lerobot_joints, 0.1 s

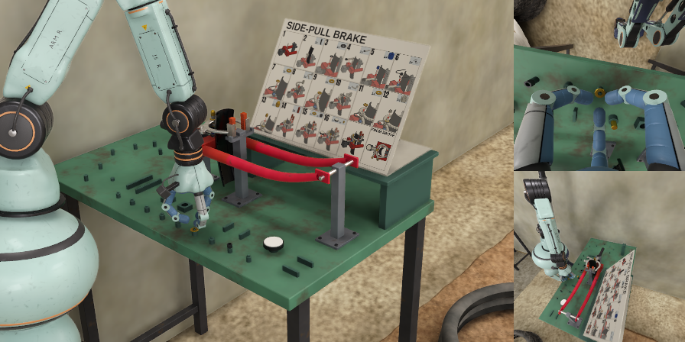R joints 54 21 138 26 16 -135, 162 -268 31, 0 -1 -100, 55 83 -1, 20, tips 0 -18 132, 16 9 132, -15 9 132. Torso joints 245. Base. Camera -977 -1106 826, 78 46 -43, 50 -87 -3
{"j1.pos": 54.0, "j2.pos": 21.1, "j3.pos": 138.2, "j4.pos": 26.2, "j5.pos": 16.4, "j6.pos": -135.4, "grip.pos": 14, "thumb_x.pos": 0.0, "thumb_y.pos": -18.3, "thumb_z.pos": 132.5, "index_x.pos": 15.6, "index_y.pos": 8.6, "index_z.pos": 131.9, "middle_x.pos": -15.4, "middle_y.pos": 9.0, "middle_z.pos": 132.2, "t1.pos": 244.7, "forward.pos": 0.0, "left.pos": 0.0, "turn_left.pos": 0.0}

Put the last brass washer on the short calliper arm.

{"j1.pos": 54.1, "j2.pos": 23.3, "j3.pos": 137.8, "j4.pos": 29.5, "j5.pos": 15.4, "j6.pos": -138.8, "grip.pos": 14, "thumb_x.pos": 0.0, "thumb_y.pos": -17.5, "thumb_z.pos": 131.8, "index_x.pos": 15.0, "index_y.pos": 8.3, "index_z.pos": 131.5, "middle_x.pos": -15.5, "middle_y.pos": 9.2, "middle_z.pos": 132.3, "t1.pos": 244.7, "forward.pos": 0.0, "left.pos": 0.0, "turn_left.pos": 0.0}
